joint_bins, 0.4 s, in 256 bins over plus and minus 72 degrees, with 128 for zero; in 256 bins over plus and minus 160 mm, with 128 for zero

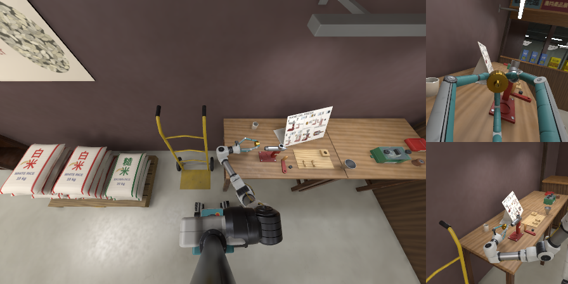R joints 20 5 -28 61 -76 -102 -150, 564 -376 161, 18 -98 3, -94 -18 -30, 42, tips 0 -27 198, 24 16 199, -24 14 199. Torso joints 458. Base. Camera 44 -8 1166, 48 -2 -87, -4 -100 0

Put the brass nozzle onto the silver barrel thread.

128 121 142 124 120 124 126 40 128 128 128 128 128 128 127 129 128 129 128 128 128
